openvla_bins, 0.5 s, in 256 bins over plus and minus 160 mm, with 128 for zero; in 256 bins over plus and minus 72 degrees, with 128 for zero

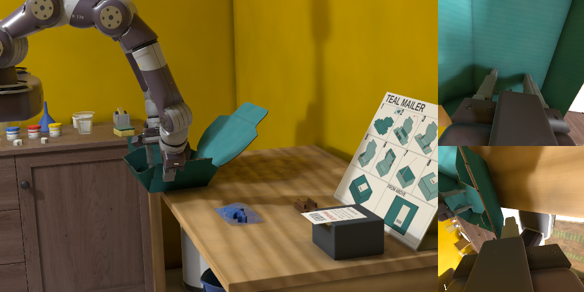R -131 78 1902, -13 66 74, 23 75 -62, 0. L -168 66 2183, 8 100 5, -96 9 -26, 57. Base. Camera 1322, -4 -98 -21

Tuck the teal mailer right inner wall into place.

127 128 128 128 128 128 1 123 65 135 139 124 131 228 128 128 128
